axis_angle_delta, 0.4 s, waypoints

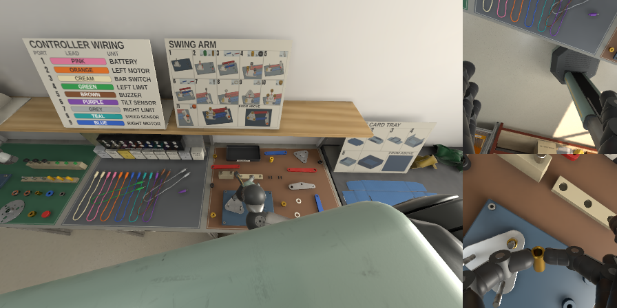R 378 -131 896, 44 -1 -90, 35 -92 19, 8, tips 0 -15 129, 23 78 145, 0 10 131, -23 78 145. L 362 428 1378, 0 0 -100, 0 -100 0, 126, tips 0 76 145, 23 -74 147, 0 -74 147, -23 -74 147. Base. Head -13 56. Camera 123 -15 1613, 54 -13 -83, -22 -97 0

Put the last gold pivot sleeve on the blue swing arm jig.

right position: -6.0 2.0 1.5; rotation: 0.39 -0.91 0.14 27.5; gripper: 0.0; thumb: 0.0 0.6 -0.3; index: 0.0 0.0 0.0; middle: 0.0 -0.8 -0.4; ring: 0.0 0.0 0.0
left position: -0.1 0.0 0.0; rotation: 0.45 -0.89 0.00 0.1
base: 0.0 0.0 0.0
head: 0.1 0.0
